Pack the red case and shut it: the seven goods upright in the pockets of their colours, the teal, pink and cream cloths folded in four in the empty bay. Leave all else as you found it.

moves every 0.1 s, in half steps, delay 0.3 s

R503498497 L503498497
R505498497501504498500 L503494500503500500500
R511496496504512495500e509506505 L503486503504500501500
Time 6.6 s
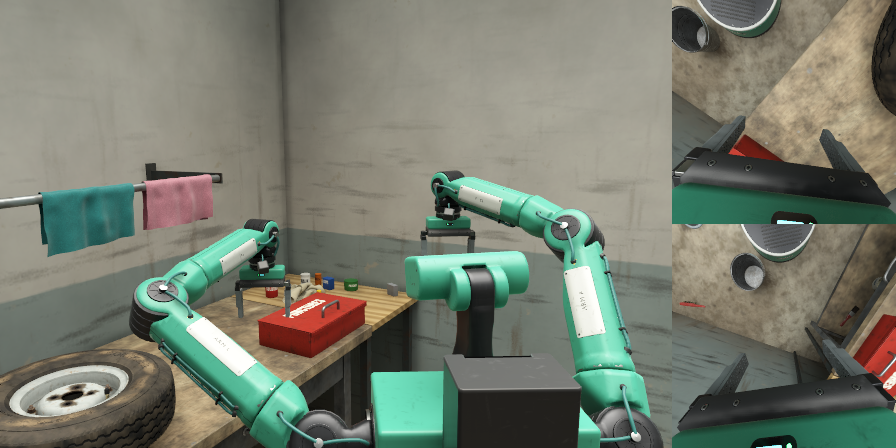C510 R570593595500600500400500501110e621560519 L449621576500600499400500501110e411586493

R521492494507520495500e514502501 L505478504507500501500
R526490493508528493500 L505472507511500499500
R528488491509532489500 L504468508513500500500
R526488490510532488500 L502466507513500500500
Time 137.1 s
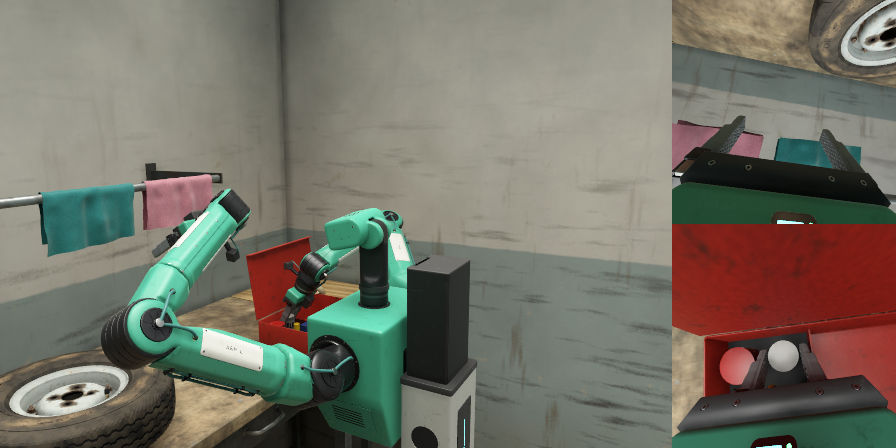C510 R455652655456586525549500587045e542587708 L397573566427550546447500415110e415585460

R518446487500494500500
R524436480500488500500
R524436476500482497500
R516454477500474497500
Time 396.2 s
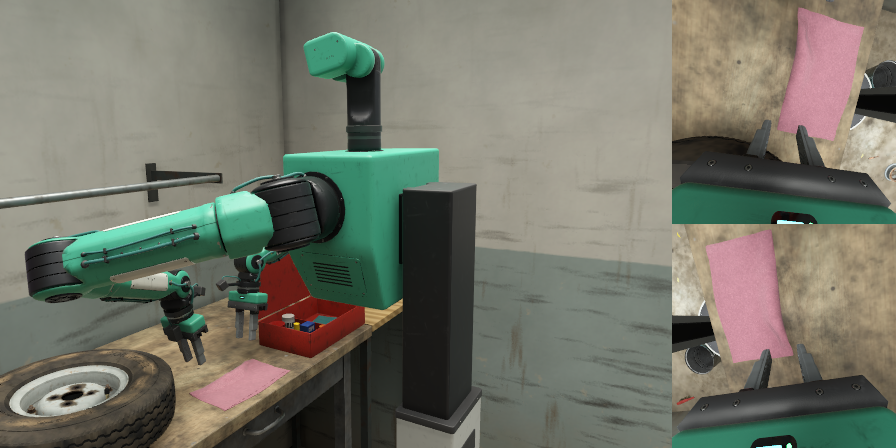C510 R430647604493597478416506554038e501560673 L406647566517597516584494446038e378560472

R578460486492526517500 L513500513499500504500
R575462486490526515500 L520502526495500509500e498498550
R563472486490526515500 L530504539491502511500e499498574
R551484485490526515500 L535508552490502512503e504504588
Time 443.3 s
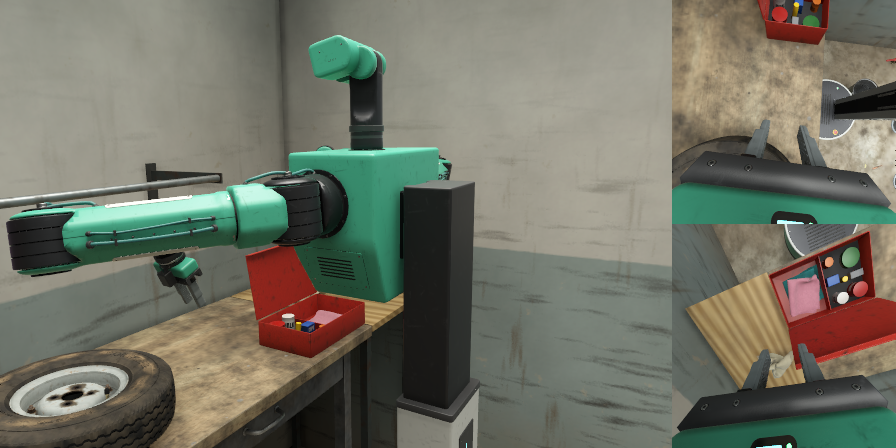C510 R488578700500600500432500427041e580538688 L410607563526591533579500439041e384544453

B502495500
B502495500
B503496500
B503496500
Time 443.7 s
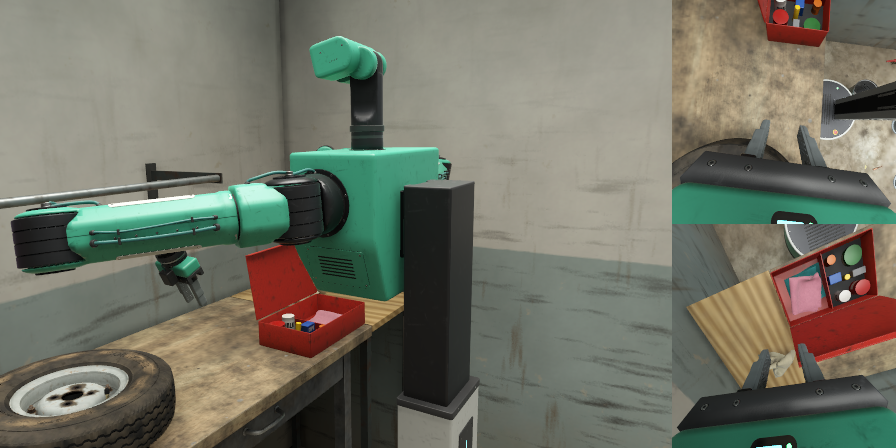C510 R488578702500600500432500426041e580538690 L410607565526591533580500439041e384544455

B502495500
B502495500
B502495500
B502495500
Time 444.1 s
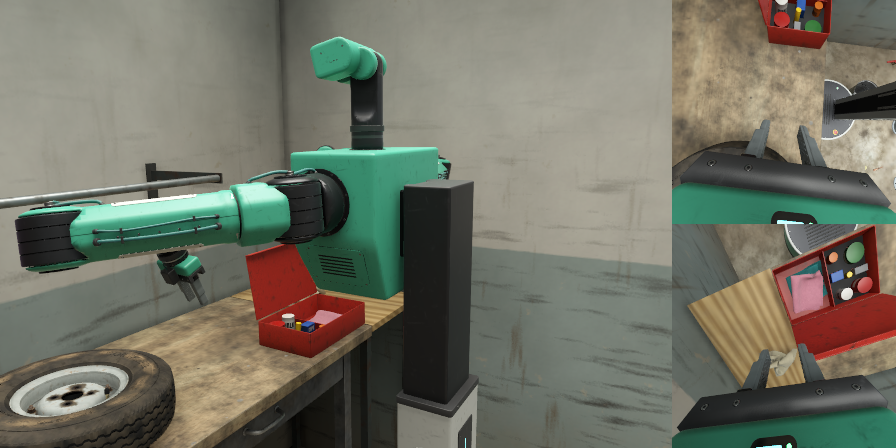C510 R489578704500600500432500426041e580538693 L410607568526591534580500439041e384544457

B502495500
B502496500
B502496500
B502496500
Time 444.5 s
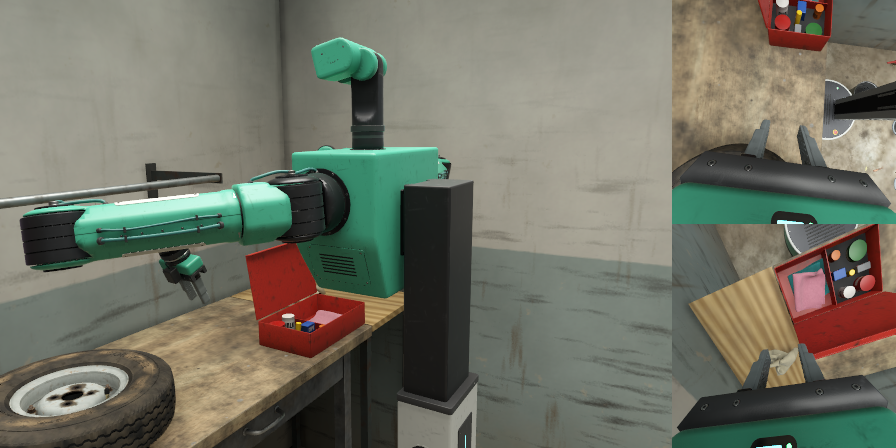C510 R489578707500600500432500426041e581538695 L411607570526591533580500439041e385544460

B502496500
B502496500
B502496500
B502497500
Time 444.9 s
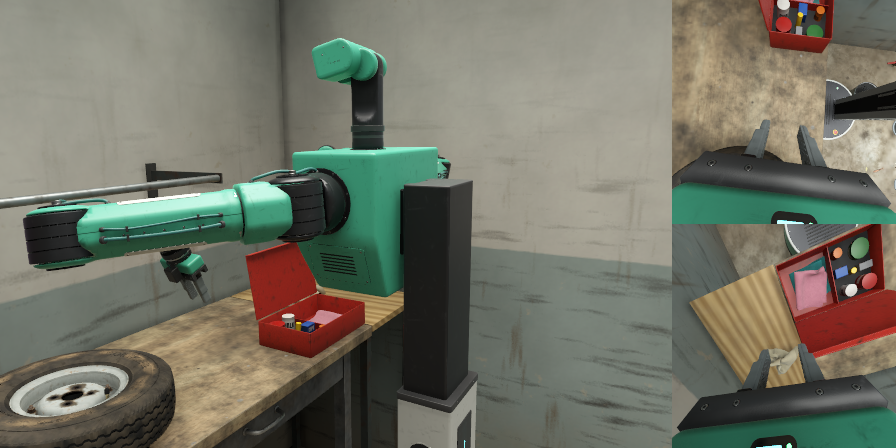C510 R489578708500600500432500426041e581538697 L411607572526591534580500439041e385544462

B502497500
B501497500
B501497500
hold
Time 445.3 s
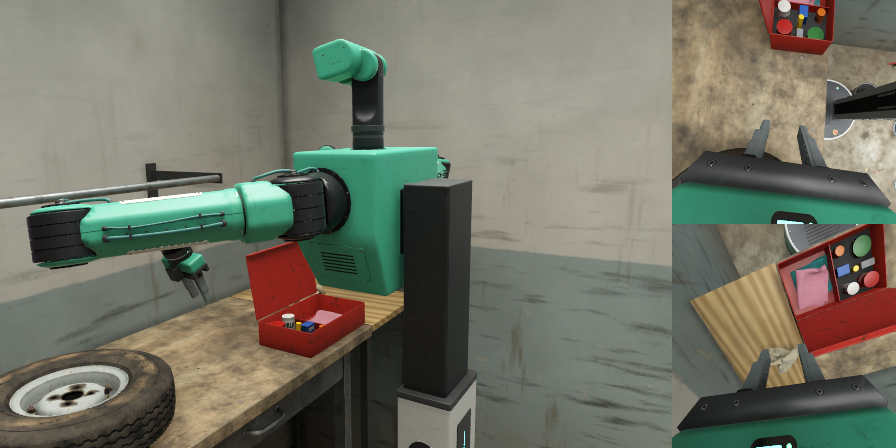C510 R489578710500600500432500426041e581538699 L411607574526591533580500439041e385544464

B501498500
hold
B501498500
hold
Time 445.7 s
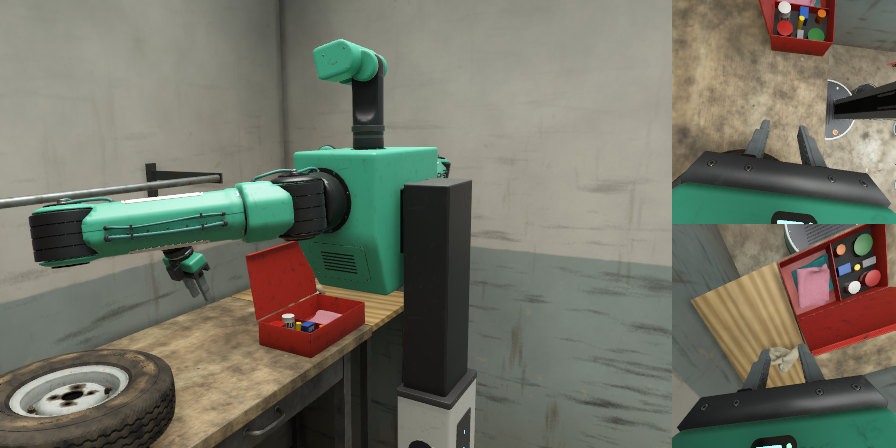C510 R490578711500600500432500426041e581538700 L411607575526591533580500439041e386544465

hold
hold
B502496500
B507485501
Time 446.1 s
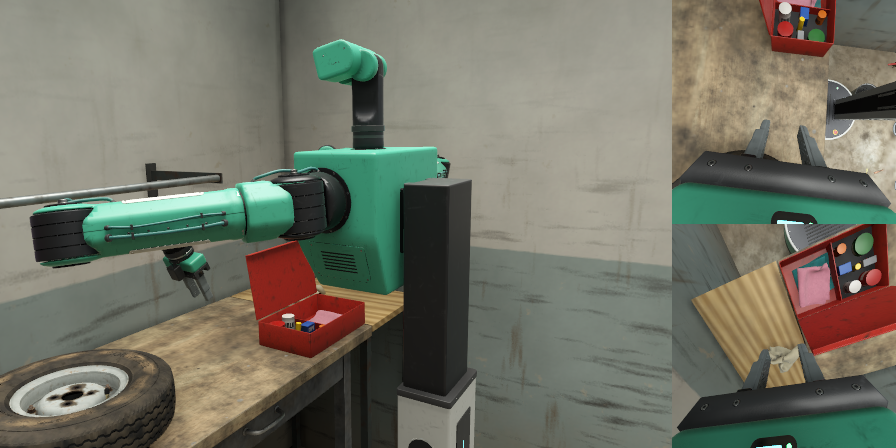C510 R490578712500600500432500426041e581538701 L411607576526591533580500439041e386544466

B514471501
B517463500
B517464500
B512474500
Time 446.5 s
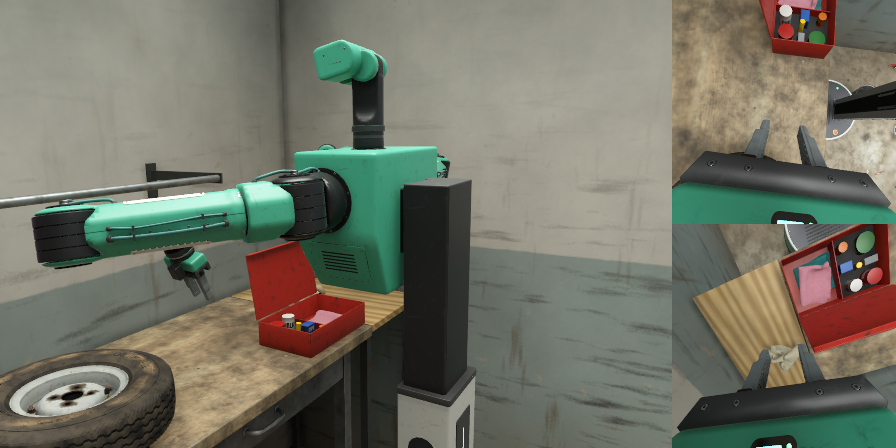C510 R490577715500600501432501426041e582538704 L411607578526590534580500440041e386544468

R503492487
hold
hold
hold
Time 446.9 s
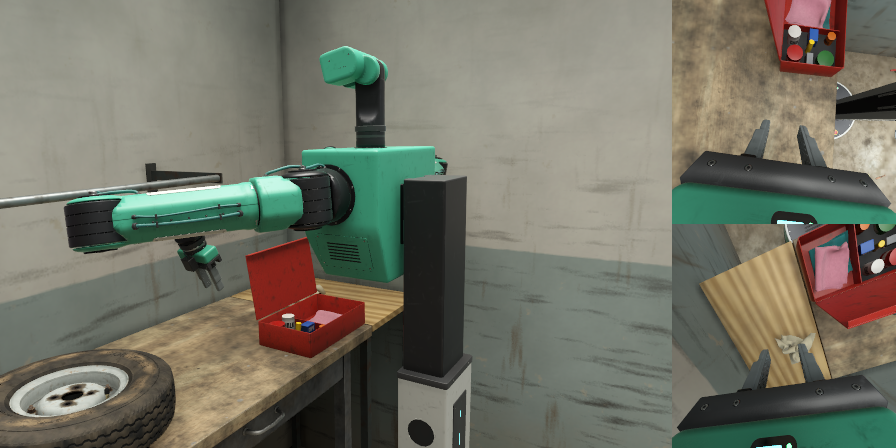C510 R492580735500600499432499426041e583538720 L414607598526591533580499439041e388544484

hold
hold
hold
hold
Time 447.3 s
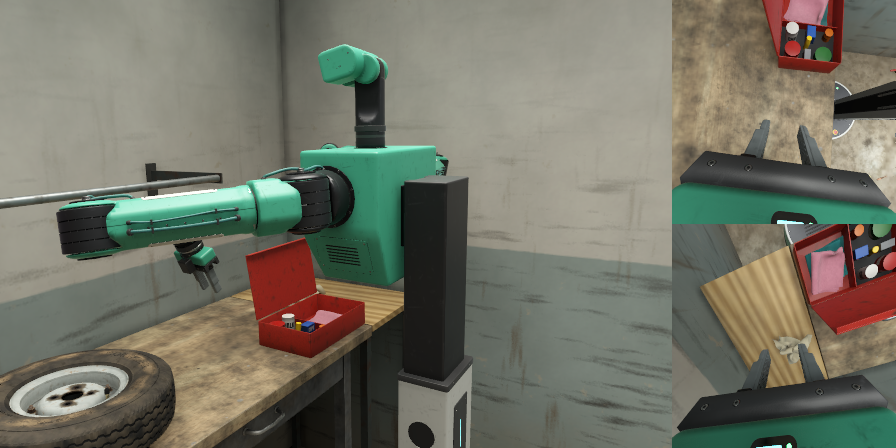C510 R492577729500600501432500426041e584538719 L413607592526590534580500440041e388544483

hold
hold
R487506513
R474518533500502500500
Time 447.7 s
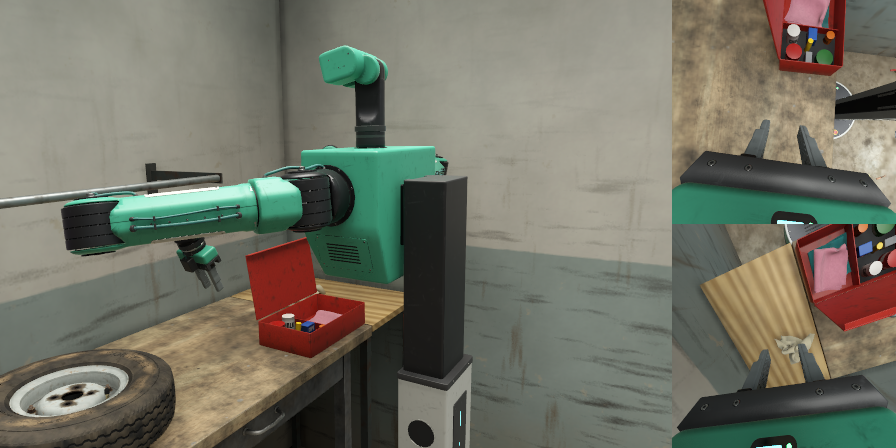C510 R492578731500600500432500426041e584538720 L414607595526591533580500439041e388544484

R460526550
R451528558500502500500
R448530558
R446532557502502501500
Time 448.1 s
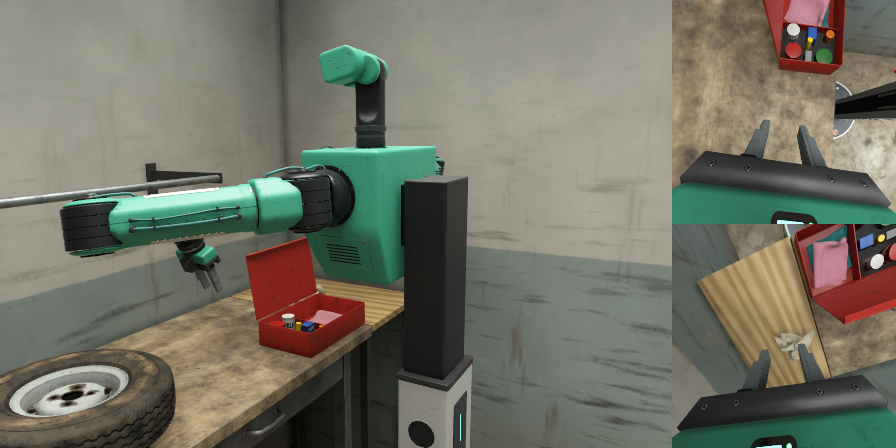C510 R488581735500600500432500427041e581539721 L413607594526591534580500440041e388544484

R445536556
R445540556503502500500
R447544553
R445546548e427512505
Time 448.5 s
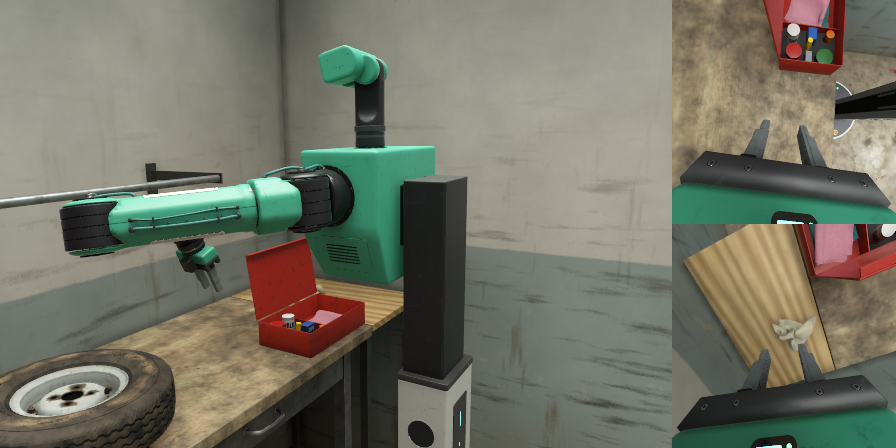C510 R476588749500600499431500428041e568541724 L413607594526591534580500439041e388544484

R447546547e423512502
R445546548
R447548547
R448548545
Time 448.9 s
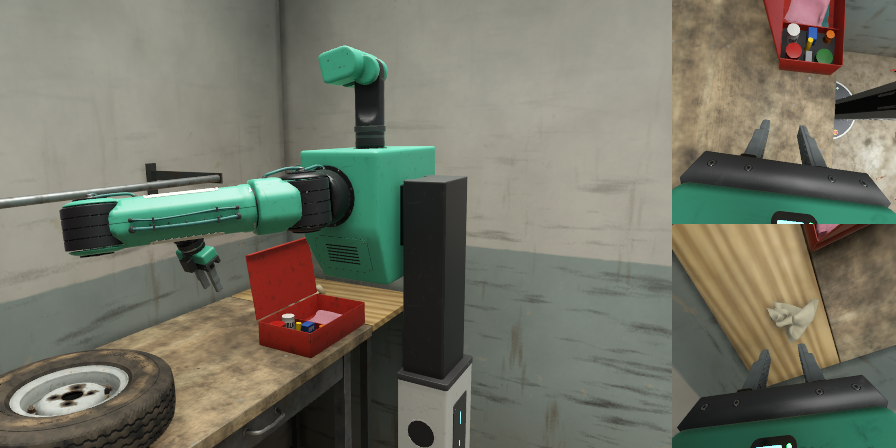C510 R463599760501600500430500428041e552545726 L413607594526591533580500440041e388544484

R458538536
R471524523
R487508510
R499500502
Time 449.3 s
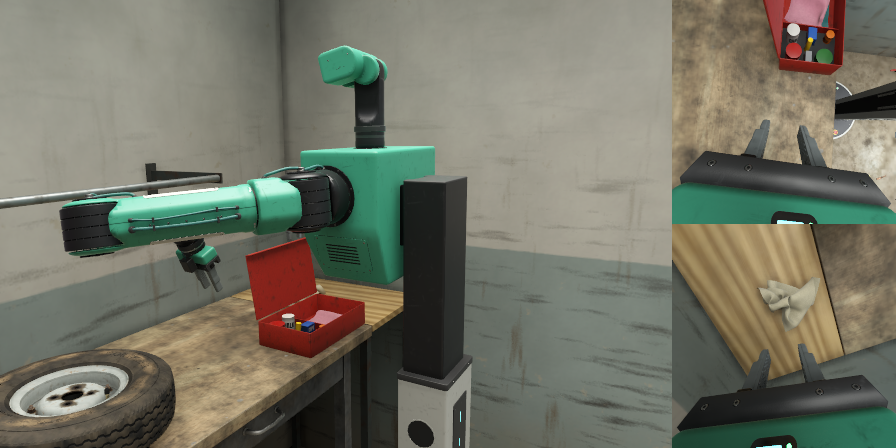C510 R452610771501600500430500428041e535549725 L413607594526591534580500440041e388544484

hold
hold
hold
R500504497 L501506498
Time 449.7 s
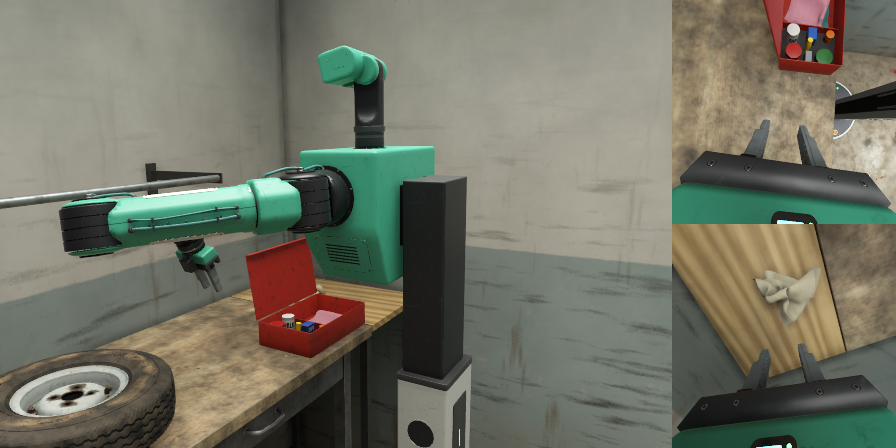C510 R449612773500600500430500428041e528550723 L414607594526591534580500439041e388544484

R501516496e491518498 L501518498e499520504
R503530497e491534498 L501530498e499534504
R503540497e491542498 L501540498e499542504
R501544498e490544497 L501546498e499544504
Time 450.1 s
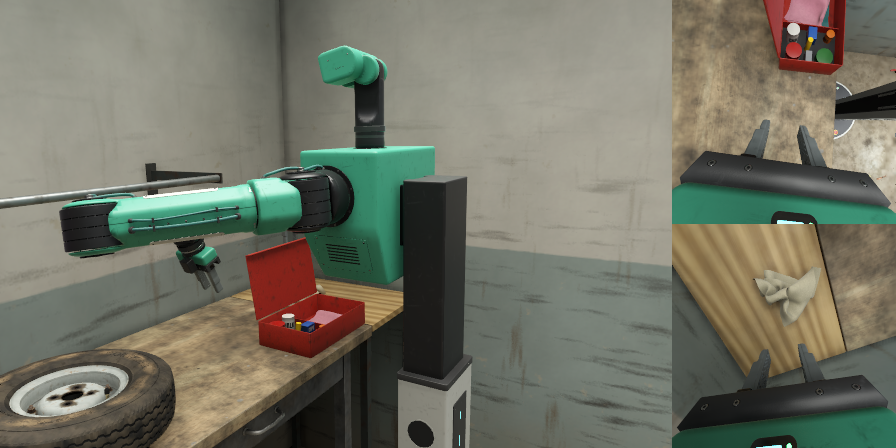C510 R449613773500600500430500428041e528550723 L413608594526591534580500439041e388544484

R501542498e490542497 L503544497e499542504
R503536497e491540498 L503538497e499540504
R503532497e491538498 L503534497e499538504
R503534497e490540497 L503536497e496540505
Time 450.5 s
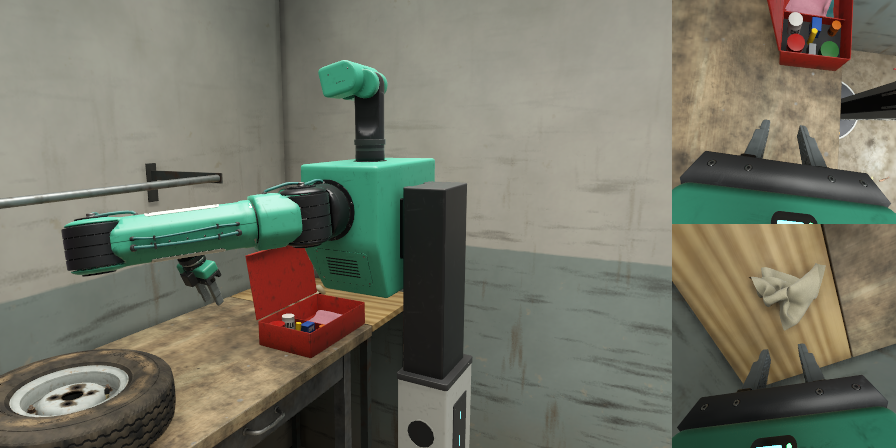C510 R449621773500600500430500428041e528559723 L413616594526591534580500440041e388552484

R501534498e488538498 L501534498e499538504
R501536498e490540497 L501536498e496540505
R500536497e491540498 L501538498e499540504
R501538496e491544498 L501540498e499544504
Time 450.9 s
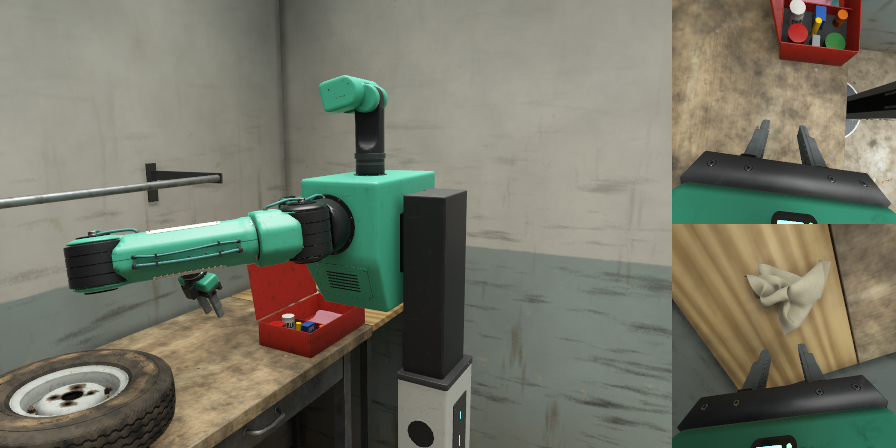C510 R449631773500600500430500428041e528567723 L414626594526591534580500439041e388561484

R503538497e491544498 L501540498e499542504
R503538497e491542498 L501538498e499540504
R501536498e491540498 L501536498e499540504
R501534498e491542498 L501536498e499542502
